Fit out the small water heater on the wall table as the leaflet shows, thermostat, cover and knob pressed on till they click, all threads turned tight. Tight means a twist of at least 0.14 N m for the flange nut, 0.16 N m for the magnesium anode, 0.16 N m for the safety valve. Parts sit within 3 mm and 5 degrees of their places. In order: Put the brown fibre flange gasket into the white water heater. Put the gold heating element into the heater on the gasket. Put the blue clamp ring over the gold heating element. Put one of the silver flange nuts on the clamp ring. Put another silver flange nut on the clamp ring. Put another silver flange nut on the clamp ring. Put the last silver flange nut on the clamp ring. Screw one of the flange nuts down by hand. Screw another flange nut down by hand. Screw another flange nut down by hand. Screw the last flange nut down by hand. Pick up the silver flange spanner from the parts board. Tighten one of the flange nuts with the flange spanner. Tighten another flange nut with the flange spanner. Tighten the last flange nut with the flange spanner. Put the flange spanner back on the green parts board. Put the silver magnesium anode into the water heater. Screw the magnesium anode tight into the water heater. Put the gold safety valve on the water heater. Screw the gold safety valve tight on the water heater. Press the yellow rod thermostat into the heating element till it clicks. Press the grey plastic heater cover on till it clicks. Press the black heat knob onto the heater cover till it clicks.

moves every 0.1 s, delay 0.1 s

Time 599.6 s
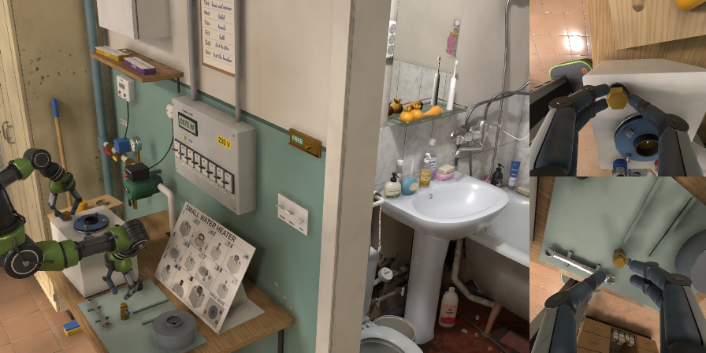C523 R387773646500600500594500465032t500475646i512524646m488524647e339702585 L321744726500600500587501550024t500523646i512481646m488481647e250704654

L499499500500565499500t500493497i500504498m500505498
L500499500500567499500t500492497i500505498m500506498
L500499500499568499500t500491497i500505499m500506498
L500498500499569499500t500490497i500505499m500507498
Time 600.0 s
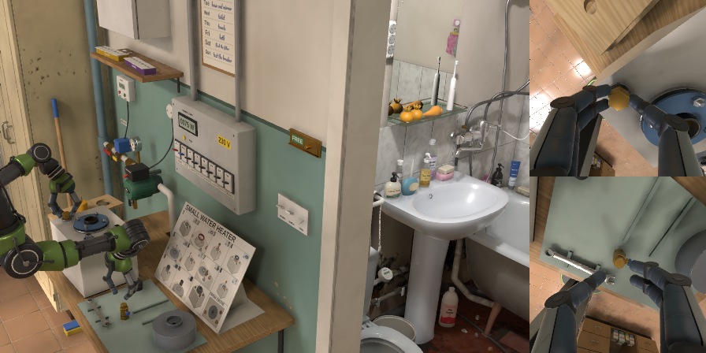C523 R387773647500600500594500465032t500475646i512524646m488524647e339702585 L321744726499600501599501487022t500522645i512483646m488483646e253703660

L500498500499565499500t500492498i500504499m500505498
L499498500499546499500t500498499i500501499m500502499
L499498500499524500500t500501500i500499500m500499500
L499498499499507500500t500502500i500497500m500498500
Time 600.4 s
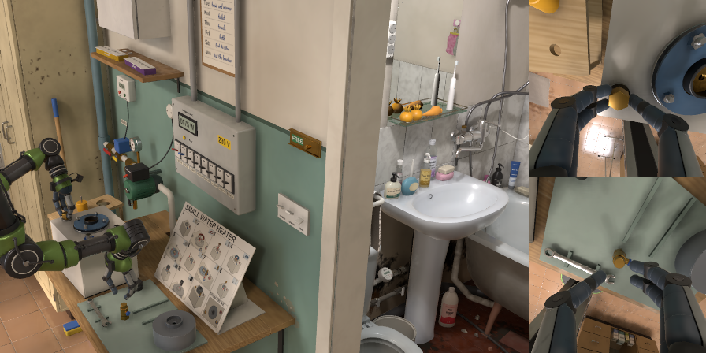C523 R387773647500600500594500465032t500475646i512524646m488524647e339702585 L321744726500600501567501426022t500522645i512483646m488482646e259700669

L499498499499495500500t500503500i500496500m500496500
L499499499500477500500t500503500
L498500499500458500500t500502500i500497500m500497500
L499500499500443500500i500497500m500496500
